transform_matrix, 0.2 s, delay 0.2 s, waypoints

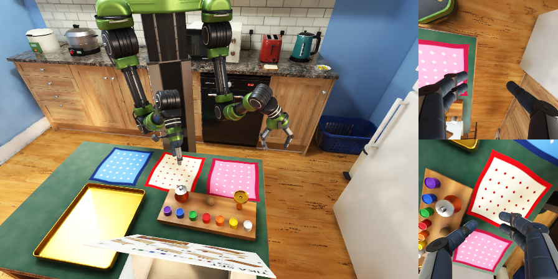R 494 -91 952, 0 0 -100, -100 0 0, 37, tips 0 -27 145, 12 27 147, -12 27 147. L 559 329 953, 18 5 -98, 40 91 12, 67, tips 0 41 146, 12 -43 147, -12 -43 147. Base. Camera 1105 -160 1534, -74 25 -63, 32 95 0
right matrix: 0.000 -1.000 0.000 0.494 -1.000 0.000 -0.004 -0.091 0.004 0.000 -1.000 0.952; gripper: 0.037; thumb: 0.000 -0.027 0.145; index: 0.012 0.027 0.147; middle: -0.012 0.027 0.147
left matrix: -0.899 0.400 0.180 0.559 0.415 0.909 0.048 0.329 -0.144 0.118 -0.983 0.953; gripper: 0.067; thumb: 0.000 0.041 0.146; index: 0.012 -0.043 0.147; middle: -0.012 -0.043 0.147
base: 0.000 0.000 0.000

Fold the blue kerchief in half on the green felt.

right matrix: -0.001 -1.000 0.000 0.495 -1.000 0.001 -0.004 -0.091 0.004 0.000 -1.000 0.952; thumb: 0.000 -0.028 0.145; middle: -0.012 0.026 0.147
left matrix: -0.705 0.694 0.147 0.555 0.702 0.712 0.005 0.234 -0.102 0.107 -0.989 0.953; gripper: 0.057; thumb: 0.000 0.034 0.145; index: 0.012 -0.039 0.147; middle: -0.012 -0.039 0.147
